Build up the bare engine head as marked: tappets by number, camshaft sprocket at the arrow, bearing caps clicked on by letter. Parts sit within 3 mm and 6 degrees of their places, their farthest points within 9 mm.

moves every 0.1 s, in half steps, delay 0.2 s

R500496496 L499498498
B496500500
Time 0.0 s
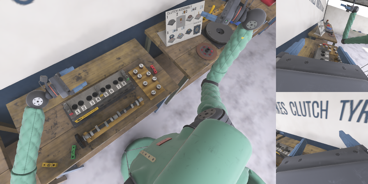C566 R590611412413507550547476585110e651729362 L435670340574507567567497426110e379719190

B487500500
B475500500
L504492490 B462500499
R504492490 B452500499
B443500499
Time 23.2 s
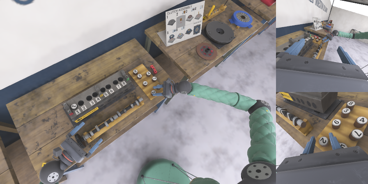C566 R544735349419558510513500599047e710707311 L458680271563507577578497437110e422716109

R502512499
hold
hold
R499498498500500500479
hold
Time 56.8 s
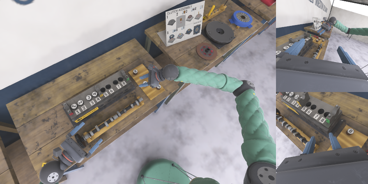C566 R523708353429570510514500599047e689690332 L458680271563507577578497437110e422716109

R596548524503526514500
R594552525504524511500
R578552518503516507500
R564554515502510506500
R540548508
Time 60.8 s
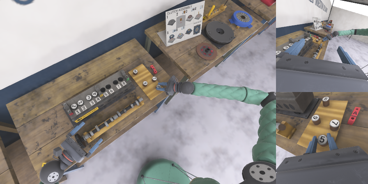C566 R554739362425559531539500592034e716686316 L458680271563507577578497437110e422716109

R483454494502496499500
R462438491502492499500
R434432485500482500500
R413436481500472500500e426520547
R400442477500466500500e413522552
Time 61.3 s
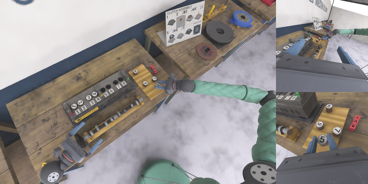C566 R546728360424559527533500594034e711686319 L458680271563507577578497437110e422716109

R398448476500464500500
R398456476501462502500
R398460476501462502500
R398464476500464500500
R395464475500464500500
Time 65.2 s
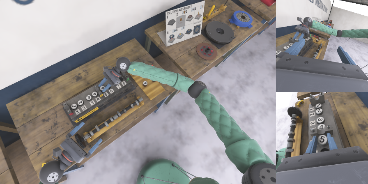C566 R455716342435558451440500580034e613704339 L458680271563507577578497437110e422715108

R504512500499508498500
R504506500499506498500
R504504500
R504504500502502499510
R504500500502500499507
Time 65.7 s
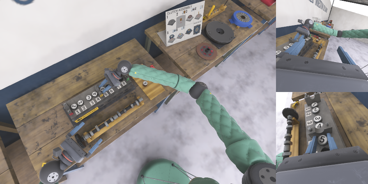C566 R455719342432558456446500584034e615705339 L458680271563507577578497437110e422715108

R506498500500500500500
hold
hold
hold
hold
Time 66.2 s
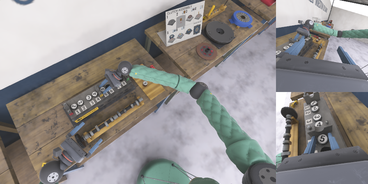C566 R456720342431559457447500585041e616706339 L458680271563507577578497437110e422715109

R502496499
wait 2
R502488499
R504476500
R515458505500502500500
R532444509500506500500
R557438518500516500500
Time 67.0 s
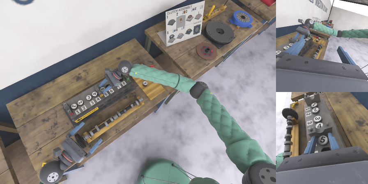C566 R456717342431559457447500585041e616704339 L458680271563507577578497437110e422715108

R579446525500526500506e585472518
R594458531500532500500
R601470533498534501500
R602480535498536501500
R603488536501536502500
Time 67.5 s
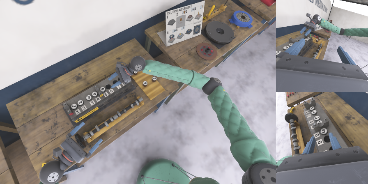C566 R473705348424559472465500594047e634698343 L458680271563507577578497437110e422715109

R605496536501536502500
R607504535500534500500
R607512535500534500500
R602520535500534500500
R600532535500536500500
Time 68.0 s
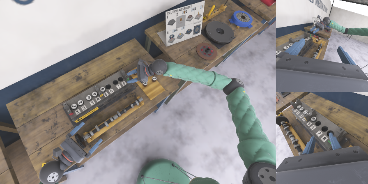C566 R503705358419558500500500600047e671692339 L458680271563507577578497437110e422716108

R594542531500536500500
R587562528500534500500
R572570523501532502500
R547574516501524502500e529522476
R528570510500514500500
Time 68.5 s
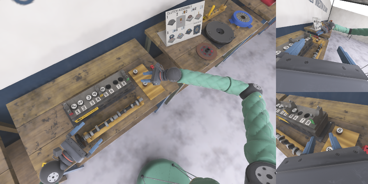C566 R524716366422558522528500596047e690691332 L458680271563507577578497437110e422716109

R512556504
R504540500
R501524497
R501512497
hold
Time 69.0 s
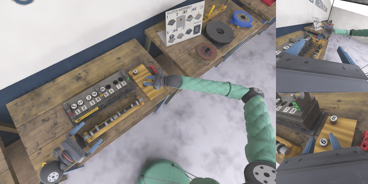C566 R530732368424558529536500593047e695696326 L458680271563507577578497437110e422716109

hold
hold
R499496498500502500500
R499498498
R499506498
R499514498
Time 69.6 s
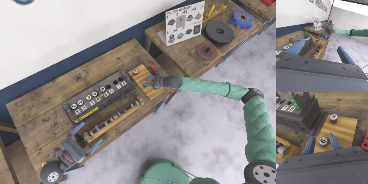C566 R530732368424558530537500593047e695697326 L458680271563507577578497437110e422716109

R499522498
R499524498
R502520499
R502512499
hold
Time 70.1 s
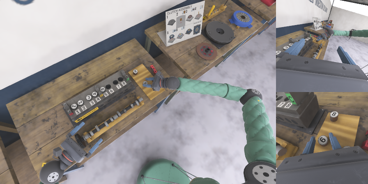C566 R529737368424558530537500593047e694699326 L458680271563507577578497437110e422716109

hold
R501496497500500500479
hold
hold
R500498500
hold
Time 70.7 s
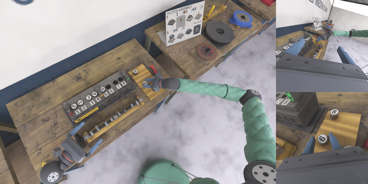C566 R529739368424558530537500593035e694700325 L458680271563507577578497437110e422716109

hold
R501498497500500500492
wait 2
R502488499
R499474498
R497444497500498500500e491478514
R491418495500496500500e488470520
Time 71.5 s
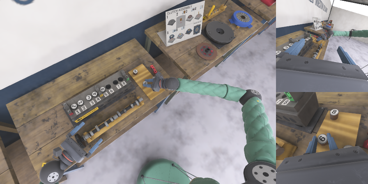C566 R529738368424558530537500593034e694699326 L458680271563507577578497437110e422716109

R477396492501494502500e475472525
R460392486501494502500e458482530
R441400483500492500500e439490535
R428410477500490500500
R414422474500490500500
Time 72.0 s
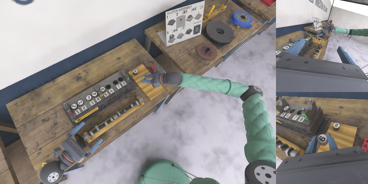C566 R524718366423558527534500594034e691693330 L458680271563507577578497437110e422716109

R405434471501492502500
R398452470501492502500
R394464467501492502500e382514528
R392478468500492500500
R390490467500492500500
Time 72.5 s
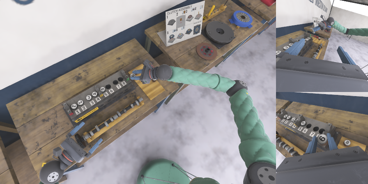C566 R502701360421558521526500597034e668695339 L458680271563507577578497437110e422716109

R390508468501492502500
R398520470501492502500
R417536475e412524494
R436550480500496500500
R468550491
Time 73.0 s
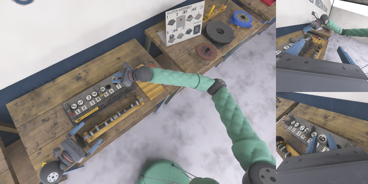C566 R470702352420558514518500598034e635700342 L458680271563507577578497437110e422716109

R491542495
R503526501
R502514499
hold
hold
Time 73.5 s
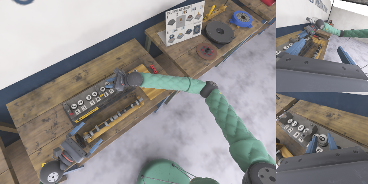C566 R464712350420558514517500599034e632705340 L458680271563507577578497437110e422715109

hold
hold
R504498500
R506504500
R506508498
R504508499500498500500
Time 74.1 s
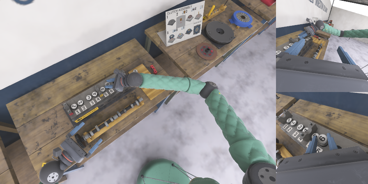C566 R464714350420558514517500599034e632705340 L458680271563507577578497437110e422715108

R502506499501494502500
R504506499501490502500
R504508499500486500500
R504510499500488500500
R504512499500490500500
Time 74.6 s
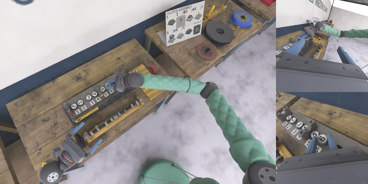C566 R464716350419558509510500599034e633705340 L458680271563507577578497437110e422715108

R504508499500494500500
R504506499500496500500
R504506499500498500510
R504504499500498500507
hold
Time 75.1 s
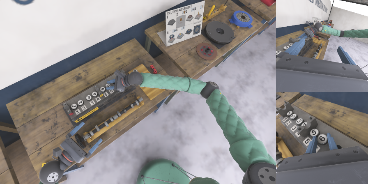C566 R464720350418558504505500600042e634705340 L458680271563507577578497437110e422715108

hold
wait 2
R502486499
R503472501
R512448502500502500500
R524432506500504500500e508468514
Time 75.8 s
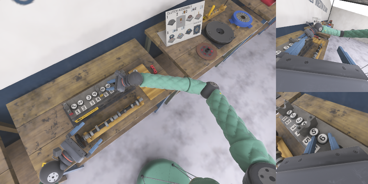C566 R464720350419558504505500600041e634705340 L458680271563507577578497437110e422716108

R547426516500508500500
R570436524500512500506
R594460531500514500500
R607478535500516500500
R610498538500516500500
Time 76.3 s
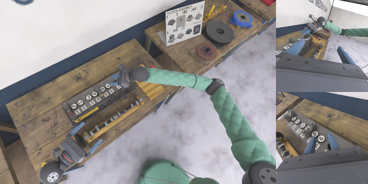C566 R475704353419558510512500599047e646697342 L458680271563507577578497437110e422716109

R611506540500516500500e599488484
R612518537500516500500e600488480
R610522538500516500500e596488477
R610532538500518500500e597488472
R605534536500516500500
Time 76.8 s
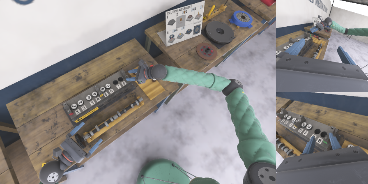C566 R500704362421558520524500597047e668694339 L458680271563507577578497437110e422715108

R602538535500516500500
R604544534500516500500
R600548533500516500500
R598554534500516500500
R584554527500512500500e555482471
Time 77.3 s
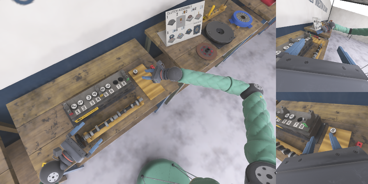C566 R528714372425558531538500592047e693690330 L458680271563507577578497437110e422716109

R566552521500508500500
R542546513
R519540505
R506528500
R501514497
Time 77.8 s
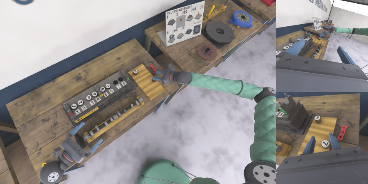C566 R548729378428558538547500588047e708686322 L458680271563507577578497437110e422716109

R499502498
hold
hold
hold
hold
hold
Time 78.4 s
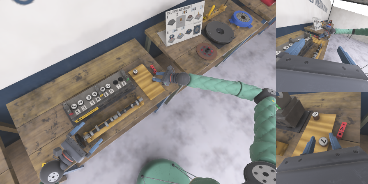C566 R548732379428558538547500588047e708687322 L458680271563507577578497437110e422716109

R499496496
hold
R499498496
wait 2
R499504498
R499512498
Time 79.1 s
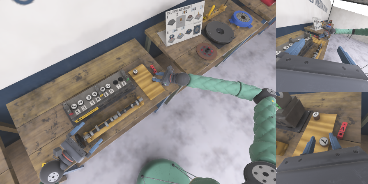C566 R547733378428558538547500588047e708687322 L458680271563507577578497437110e422716109

R499522498
R499526498
R499522498
R501510497
R501500497
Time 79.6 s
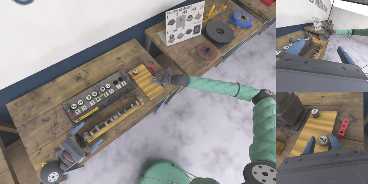C566 R547738378428558538547500588047e707690321 L458680271563507577578497437110e422716109

hold
R499498498
R500498500500500500479
hold
hold
hold
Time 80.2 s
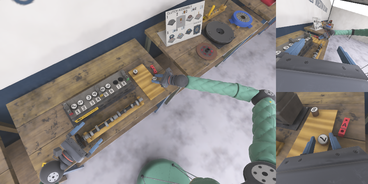C566 R547739378428558538547500588047e707691321 L458680271563507577578497437110e422716109

hold
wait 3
R501488497
R499474496
R486450493e484494513
R470430490e471496520
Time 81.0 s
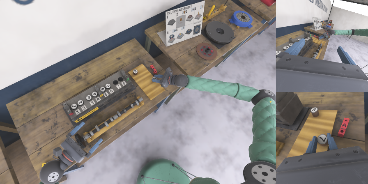C566 R547738378428558538547500588034e707690321 L458680271563507577578497437110e422716109

R450420483500502500500e455508527
R434414479e438516533
R422418477e422524537
R417424475e416524538
R412430473
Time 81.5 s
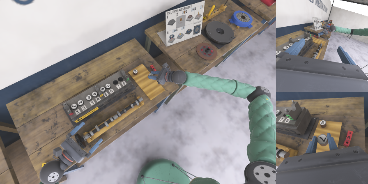C566 R536720375428558539548500588034e700690326 L458680271563507577578497437110e422716109

R409432472
R407440472502502499500
R405444471
R405454471e386518528
R403458472e383512525
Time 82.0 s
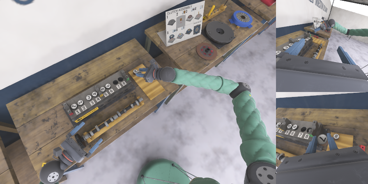C566 R509703368429558540548500587034e671697337 L458680271563507577578497437110e422716109

R399470469e381516520
R402484470501502502500e384520512
R412506473e399524501
R425524478
R450548483
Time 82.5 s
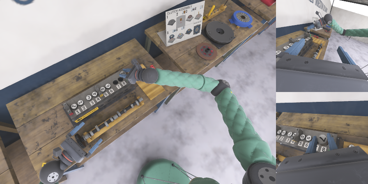C566 R485697362429558540549499587034e648700341 L458680271563507577578497437110e422716109

R472560490
R490556496
R499542498
R502524499
R502512499
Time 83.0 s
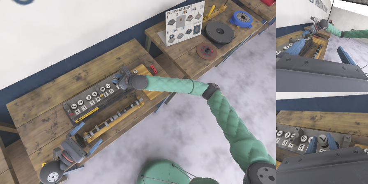C566 R475711359429558540549500587034e637709338 L458680271563507577578497437110e422715109

R502502499
R504500499
hold
hold
hold
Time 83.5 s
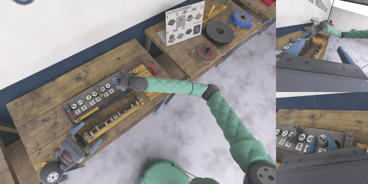C566 R475714359429558540549499587034e637710337 L458680271563507577578497437110e422715108

hold
R504496500
R505496502
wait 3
R504498499498500501500
R504504499
R504508500497500499500
